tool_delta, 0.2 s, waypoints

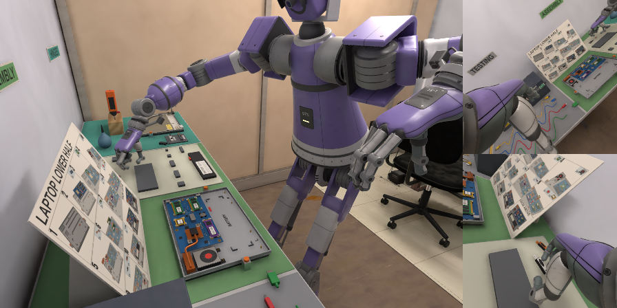R -360 470 888, 1 100 -2, -49 -1 -87, 22, tips 17 21 106, 17 72 107, 6 44 74, -10 40 66. L 246 212 381, 0 100 0, 98 0 19, 96, tips 15 12 123, 21 -106 124, 4 -106 125, -13 -107 122. Base. Camera 528, 0 43 90, 100 1 0

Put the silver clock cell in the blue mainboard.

R449505514499498512501t500501500i500500500m500500501r500500500 L500500500500500500500 B500500500
